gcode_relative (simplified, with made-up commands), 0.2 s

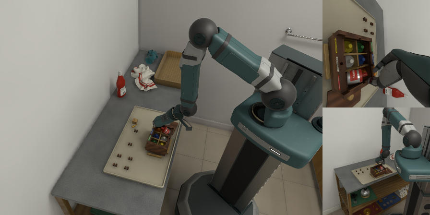R 228 -402 122, -31 -43 -85, 89 -45 -10, 10, tips 15 29 125, 15 64 126, 7 43 74. Base. Camera 810 160 1047, -51 -49 -70, -74 67 6

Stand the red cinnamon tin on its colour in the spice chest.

G91 G1 X0.3 Y1.0 Z0.3 A1.5 B2.0 C1.5 S9.7
